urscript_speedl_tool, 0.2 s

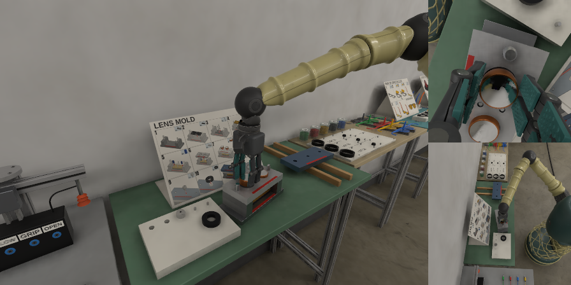R 96 355 576, -1 100 0, -69 0 73, 47. Camera 475, -1 38 92, 100 2 0

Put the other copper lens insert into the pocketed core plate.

speedl(in_tool([0.001, 0.000, 0.020, 0.00, 0.00, 0.00]), a=5)
rq_move(176)
